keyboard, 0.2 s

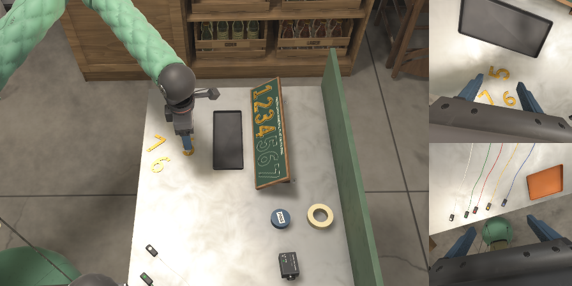R -203 892 176, 0 100 0, -8 0 -100, 110. L -105 1000 706, 3 100 0, 7 0 -100, 72. Camera 1071, -3 83 56, 100 3 0

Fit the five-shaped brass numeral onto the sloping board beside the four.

L> a2 f21 e3 j1
